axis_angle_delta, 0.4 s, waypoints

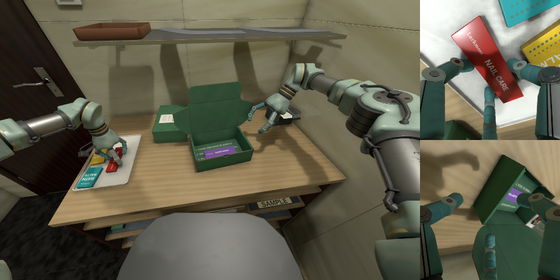R 614 -218 129, -16 49 -86, -25 82 51, 86, tips 0 -51 146, 44 26 146, -44 25 146. L 524 420 19, 0 0 -100, -16 99 0, 52, tips 0 36 147, 29 -17 147, -28 -17 146. Base. Head 0 43. Camera 109 1 518, 73 0 -69, 0 -100 0

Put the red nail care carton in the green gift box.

right position: 0.0 0.0 0.0; rotation: 0.99 0.16 0.00 0.1; gripper: 8.6; thumb: 0.0 0.0 -0.1; index: 0.0 0.0 0.0; middle: 0.0 0.0 0.0
left position: 0.0 0.0 0.4; gripper: 3.1; thumb: 0.0 -0.9 -0.2; index: -0.9 0.5 -0.3; middle: 0.7 0.6 -0.2
base: 0.0 0.0 0.0
